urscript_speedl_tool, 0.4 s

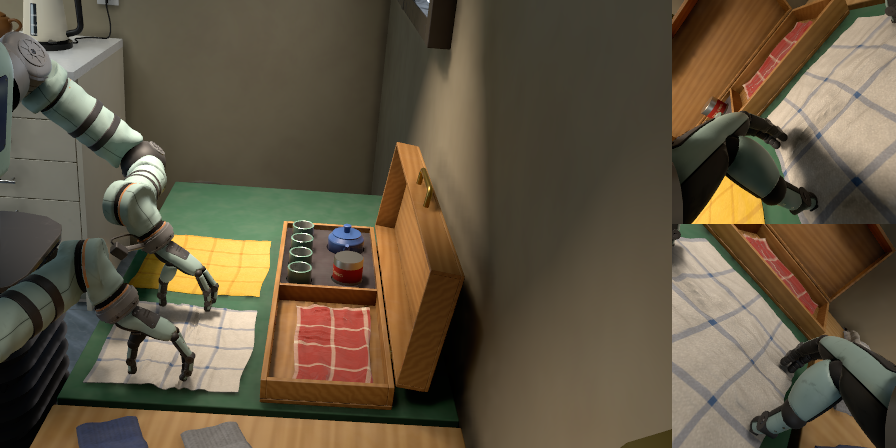R -221 679 963, 1 100 0, 100 -1 -3, 67, tips 12 -1 104, 18 79 105, 3 79 105. L -218 679 1169, 0 100 0, -100 0 2, 67, tips 12 0 104, 18 -79 105, 4 -79 106. Base. Camera 1483, 3 40 92, 100 -8 0

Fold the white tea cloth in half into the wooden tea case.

speedl(in_tool([-0.001, 0.007, 0.020, 0.00, 0.00, 0.00]), a=5) # right
rq_move(45) # right
set_thumb([0.000, 0.000, 0.000]) # right
set_index([0.000, 0.000, 0.000]) # right
set_middle([0.000, 0.000, 0.000]) # right
speedl(in_tool([-0.001, -0.002, 0.023, 0.00, 0.00, 0.00]), a=5) # left
rq_move(44) # left
set_thumb([0.000, 0.000, 0.000]) # left
set_index([0.000, 0.000, 0.000]) # left
set_middle([0.000, 0.000, 0.000]) # left
set_base([0.000, 0.000, 0.000])
